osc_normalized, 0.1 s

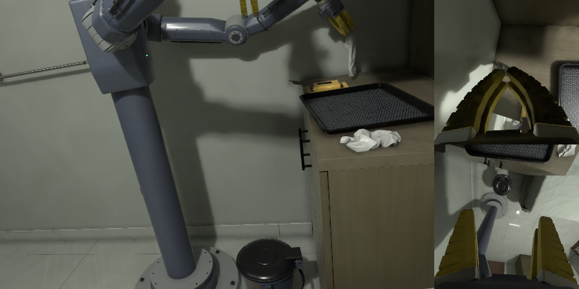R 450 -276 1228, 0 0 -100, -17 -98 0, 110. L 887 32 1099, 57 12 -81, 0 -99 -14, 0. Camera 269 -1250 1252, 2 93 -37, 98 -9 -18

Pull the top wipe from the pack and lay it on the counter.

[0.000, 0.000, 0.000, 0.000, 0.000, 0.000, -1.00, 0.006, 0.004, -0.001, 0.000, 0.000, 0.000, 1.00]
